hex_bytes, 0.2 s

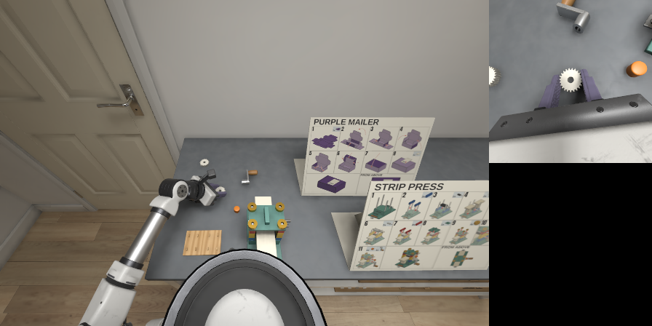R -97 658 411, 49 74 46, 68 0 -73, 36. Base. Head 0 50. Camera 674, 0 77 64, 100 0 0

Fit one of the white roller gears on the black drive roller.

8168017BE800800800FFF800800800800800
